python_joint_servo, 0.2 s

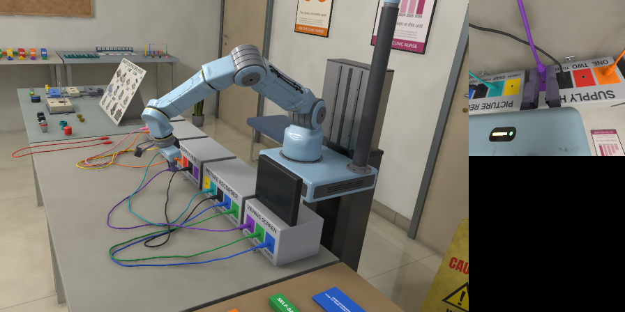R joints -22 58 -48 95 20 74 118, 561 -68 79, -25 0 -97, 2 -100 0, 11. Torso joints 559. Base. Camera 1020 1116 630, -48 -80 -37, -87 49 7
arm.servo_j([-0.387, 1.013, -0.837, 1.653, 0.349, 1.296, 2.056])
arm.gripper.move(0.011)
torso.move(0.559)
base.move(0.000, 0.000, 0.000)

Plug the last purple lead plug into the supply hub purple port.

arm.servo_j([-0.438, 0.991, -0.839, 1.769, 0.410, 1.219, 2.063])
arm.gripper.move(0.000)
